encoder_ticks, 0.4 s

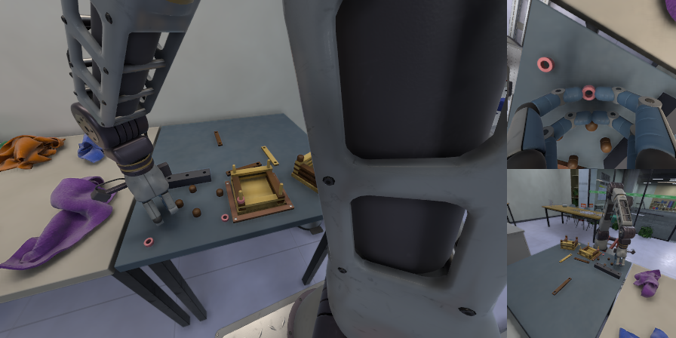R joints -40 14 117 0 49 16, 669 289 9, 0 0 -100, 92 39 0, 14, tips 18 -18 130, 18 12 130, -18 7 128, -18 -7 128. Torso joints 192. Base. Head -20 39. Camera 330 161 375, 73 -27 -63, -34 -94 0
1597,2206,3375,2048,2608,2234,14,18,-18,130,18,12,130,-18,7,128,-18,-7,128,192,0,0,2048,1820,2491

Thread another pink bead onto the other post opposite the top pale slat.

1644,2116,3393,2048,2680,2188,0,18,-13,128,18,4,127,-18,5,128,-18,-6,128,192,0,0,2048,1820,2491
